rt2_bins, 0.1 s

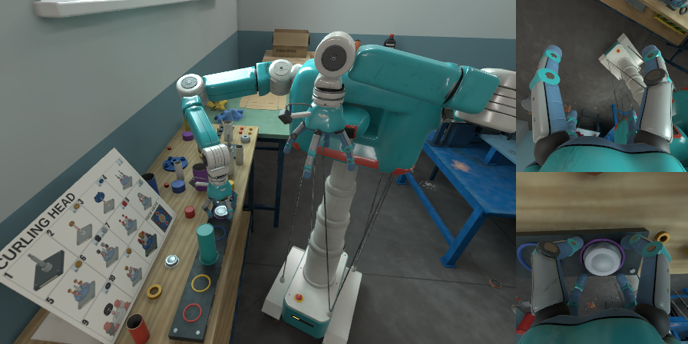R 382 -327 34, -1 1 -100, -91 42 1, 71, tips 0 -42 122, 43 0 122, 0 42 123, -42 0 123. L 418 -23 356, 0 0 -100, 0 -100 0, 126, tips 0 73 123, 73 0 123, 0 -73 123, -73 0 123. Base. Camera 930 87 663, -73 -37 -57, -46 89 2

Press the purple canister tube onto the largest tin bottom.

0 128 128 130 128 128 128 108 128 128 129 128 128 129 128 128 128 128 128 128 128 128 128 128 128 128 0 128 128 128 128 128 128 128 128 128 128 128 128 128 128 128
